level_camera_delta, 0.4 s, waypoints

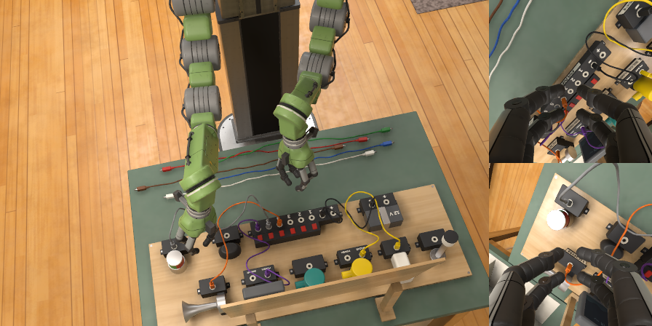R -228 1315 511, -18 97 -17, 69 25 68, 15, tips 18 -15 147, 18 16 147, -18 16 146, -18 -16 146. L 45 1319 684, 4 97 -25, 74 -20 -64, 14, tips 18 15 147, 18 -15 147, -18 -16 147, -18 16 147. Base. Camera 1496, -7 87 49, 100 8 0

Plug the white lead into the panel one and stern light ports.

R472489590516454532499t500500500i500500501m500500500r500500500 L606486569524527467501t500500500i500500500m500499500r500500500 B500500500
